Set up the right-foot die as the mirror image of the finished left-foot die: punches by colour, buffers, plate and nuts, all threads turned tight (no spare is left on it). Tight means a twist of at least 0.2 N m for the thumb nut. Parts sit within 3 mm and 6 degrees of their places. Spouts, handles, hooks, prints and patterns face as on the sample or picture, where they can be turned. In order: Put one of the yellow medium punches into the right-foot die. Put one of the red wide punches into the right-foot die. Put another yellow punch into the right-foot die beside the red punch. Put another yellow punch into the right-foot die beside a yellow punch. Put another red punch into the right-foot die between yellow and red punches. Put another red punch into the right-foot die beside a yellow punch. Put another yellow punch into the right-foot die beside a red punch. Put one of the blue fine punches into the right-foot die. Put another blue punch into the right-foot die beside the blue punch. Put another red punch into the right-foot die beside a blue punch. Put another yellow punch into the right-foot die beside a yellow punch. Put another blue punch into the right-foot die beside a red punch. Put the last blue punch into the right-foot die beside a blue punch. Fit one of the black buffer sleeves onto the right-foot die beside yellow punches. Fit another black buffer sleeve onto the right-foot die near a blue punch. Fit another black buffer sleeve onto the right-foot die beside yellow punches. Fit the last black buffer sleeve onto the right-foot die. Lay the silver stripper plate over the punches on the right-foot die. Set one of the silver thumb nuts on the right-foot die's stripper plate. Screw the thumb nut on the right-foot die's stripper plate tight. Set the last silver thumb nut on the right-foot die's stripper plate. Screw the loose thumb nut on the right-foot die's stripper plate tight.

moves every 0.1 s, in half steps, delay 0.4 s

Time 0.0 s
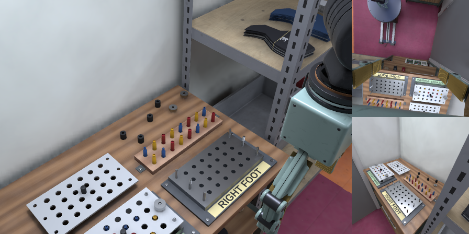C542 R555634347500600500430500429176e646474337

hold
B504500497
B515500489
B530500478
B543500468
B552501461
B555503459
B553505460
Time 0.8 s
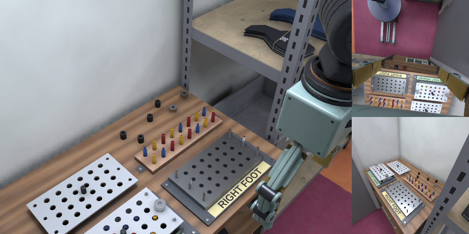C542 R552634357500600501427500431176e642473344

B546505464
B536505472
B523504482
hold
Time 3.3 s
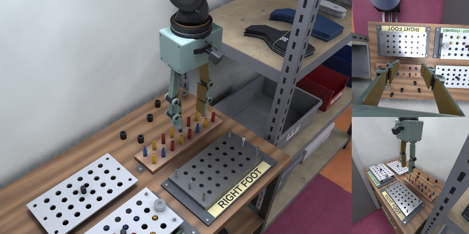C542 R506660429502600499423501436058e592508400

R454584523502494506500
R473580514
R488562507
R496544501
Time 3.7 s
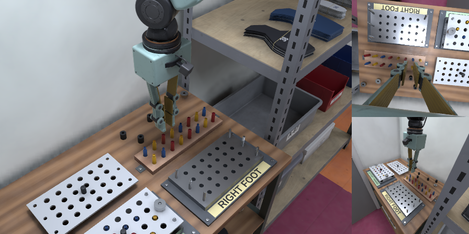C542 R489677437503600499428501430020e580528405

R500530500
R500526500
R500516500
R500504500
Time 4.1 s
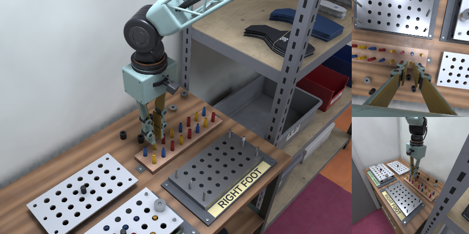C542 R485690439502600499429501430020e575539407

hold
hold
R500500500500500500488
R500500500
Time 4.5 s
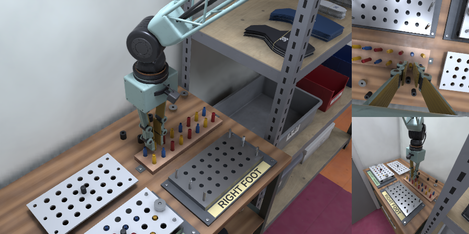C542 R486695439500600500429500430020e575540407

hold
hold
hold
R500500500500500500496
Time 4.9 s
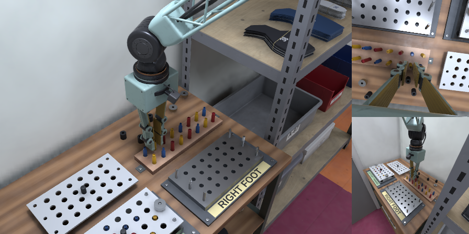C542 R486694439500600500429500430012e575540407

R500498500500500500504
R500484500
R502466499
R506444495
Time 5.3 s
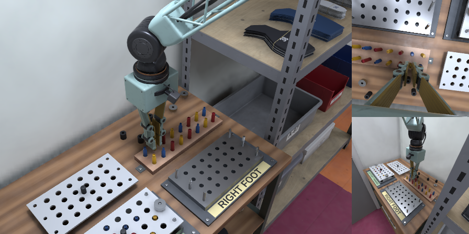C542 R486694439500600500429500430010e575540407

R514434489
R535438473
R560458456
R580484440
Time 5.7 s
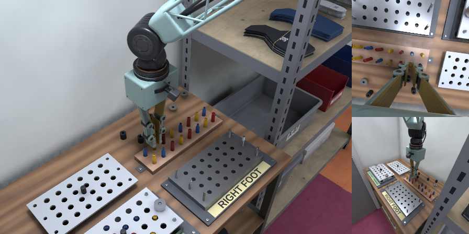C542 R486688439500600500429500430010e577535406

R588498431
R590504430
R591504431
R591506431
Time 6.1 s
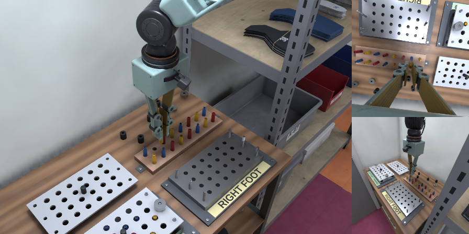C542 R498679430498600501429499430010e585518401

R590508433
R580518440
R564528452
R535536473
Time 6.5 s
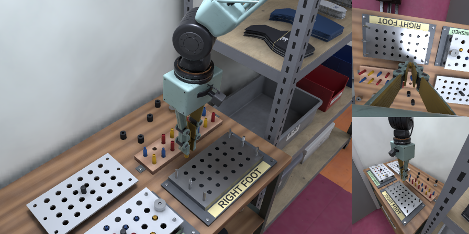C542 R514680417498600501429499430010e592505393

R514532489498498497500
R502522499
hold
hold
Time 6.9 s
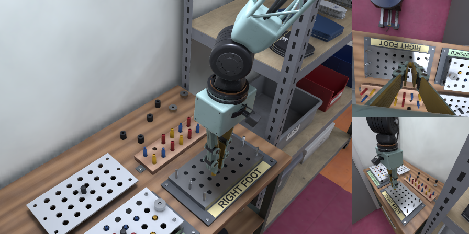C542 R530684406499600501429500430010e594501388

hold
R500508500
R500514500
R499520498
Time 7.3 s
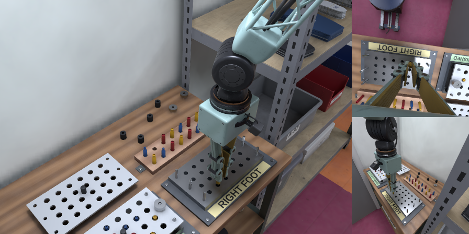C542 R531688405500600500429500429010e592503389

R500522500
R500520500
R500518500
R500510500
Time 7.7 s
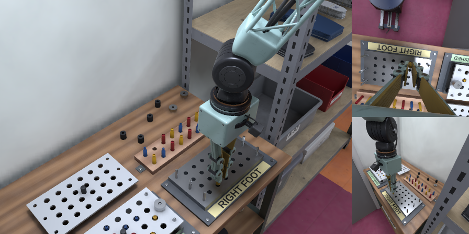C542 R531690405500600500429500429010e591505389

R500504500
hold
hold
R500500500
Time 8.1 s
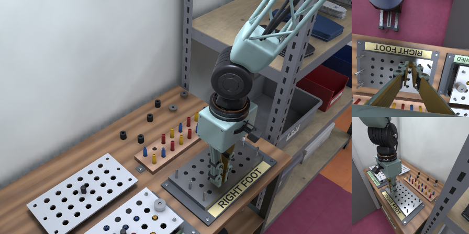C542 R531693405500600500429500429010e589507390

hold
hold
hold
R500500500500500500510
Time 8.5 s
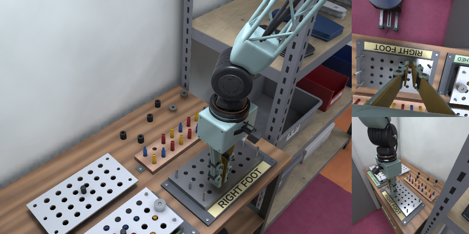C542 R531693405500600500429500429010e589507390

R500500500500500500509
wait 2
R500496500
R500482500
R498468501
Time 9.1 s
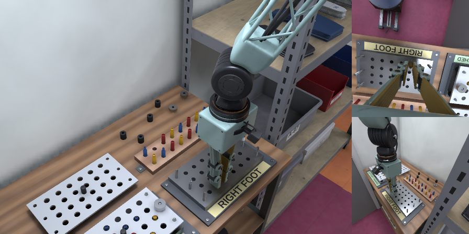C542 R531693405500600500429500429019e589507390

R492458509
R477460523
R456472547
R436486568
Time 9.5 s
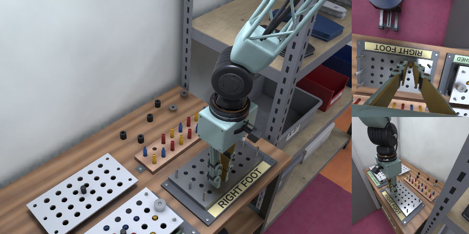C542 R531691405500600500429500429019e591505389

R428496577
R425500579
R425502579
R423504580
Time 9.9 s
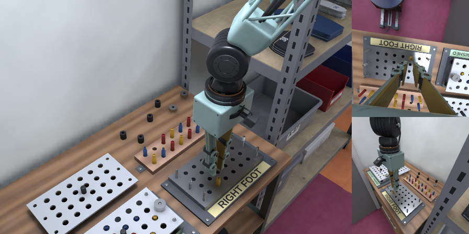C542 R524684412500600500429500429019e592506393

R423504580
R427508575
R439520565
R456530547
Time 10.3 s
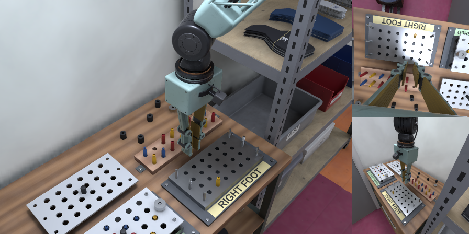C542 R508683429501600499429500429019e586518403

R474540525
R490542510
R498536501
R500526500
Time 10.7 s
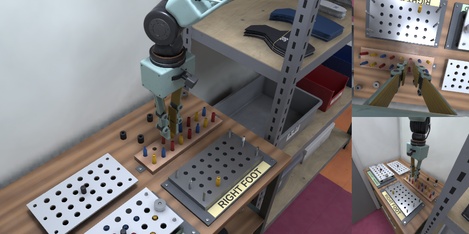C542 R494686443502600498429500429019e580532410

R500512500
hold
hold
R502500499500500500490
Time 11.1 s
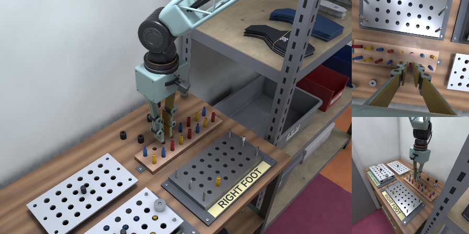C542 R492694446501600499429500429019e578537411

hold
hold
R500500500500500500496
hold
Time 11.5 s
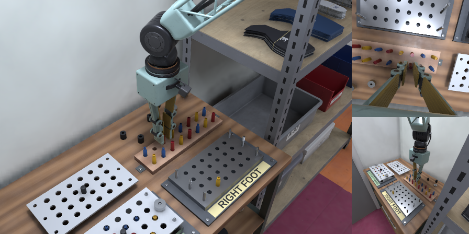C542 R492694446500600500429500429019e578537411

hold
hold
R500490500
R500476500
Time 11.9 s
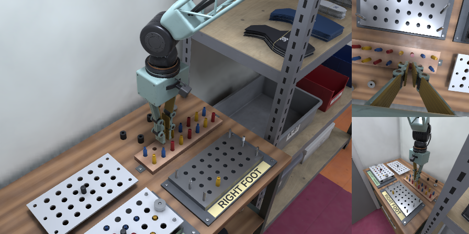C542 R492695446500600500429500429010e578537411

R502454499
R506438495
R523438487
R543448477
R566470464
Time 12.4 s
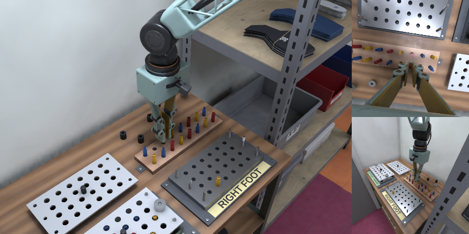C542 R492691446500600500429500429010e580533411

R580488453
R589502448500500497500
R589504448
R589504448
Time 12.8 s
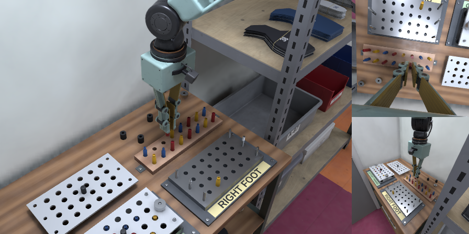C542 R499679442499600500429499429010e587519407

R590504450
R590506450
R589508448
R577516455
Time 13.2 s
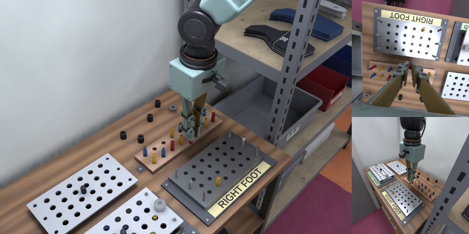C542 R518679431498600501429499429010e594506402

R560528466
R534532481
R514532492
R503520498
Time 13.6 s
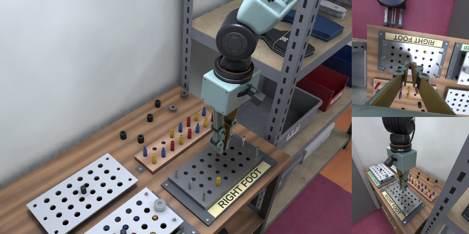C542 R537681420498600501429499429010e600497397

hold
R500500500
hold
hold
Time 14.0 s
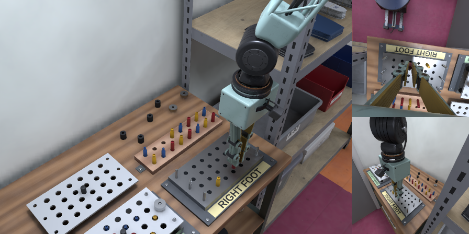C542 R543687417499600501429500429010e598500397

R500506500
R500514500
R500520500
R500522500
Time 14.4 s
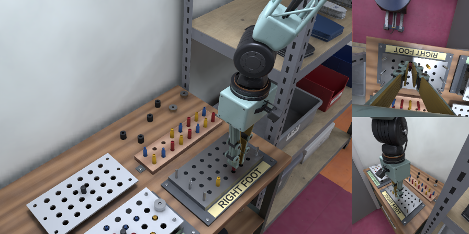C542 R543688417500600500429500429010e598500397

R500520500
R500520500
hold
R500504500
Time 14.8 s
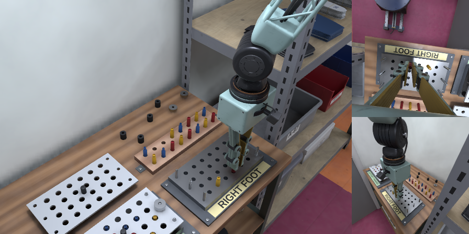C542 R543691417500600500429500429010e596503398

hold
hold
R500500500
hold
